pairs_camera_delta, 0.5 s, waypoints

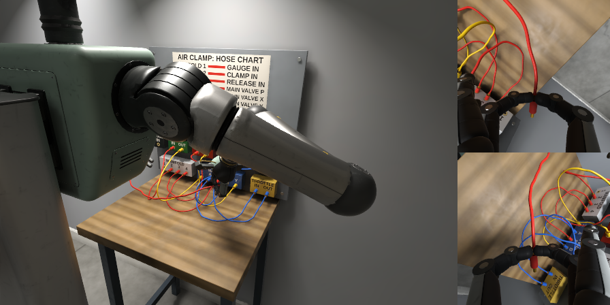R -47 118 852, -31 65 69, -27 -76 59, 0, tips 0 -11 127, 23 87 142, 0 6 130, -23 79 145. L -424 75 1073, 24 87 44, -96 27 0, 1, tips 0 11 129, 23 -95 135, 0 -7 131, -23 -95 135. Base. Camera 604, 3 -93 -37

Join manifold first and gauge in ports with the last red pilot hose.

R: position x=-78 y=-55 z=+69 rotation rx=+13.8 ry=-21.4 rz=-5.0 thumb thumb_x=+0 thumb_y=+19 thumb_z=-14 index index_x=+0 index_y=+2 index_z=-2 middle middle_x=+0 middle_y=-29 middle_z=-26 ring ring_x=+0 ring_y=+0 ring_z=+0 | L: position x=+29 y=+21 z=+110 rotation rx=+4.5 ry=+25.0 rz=+5.7 grip=-1 thumb thumb_x=+0 thumb_y=-4 thumb_z=-2 index index_x=+0 index_y=-2 index_z=-1 middle middle_x=+0 middle_y=+6 middle_z=-3 ring ring_x=+0 ring_y=-1 ring_z=-1 | base forward=+0 left=+0 turn_left=+0.0
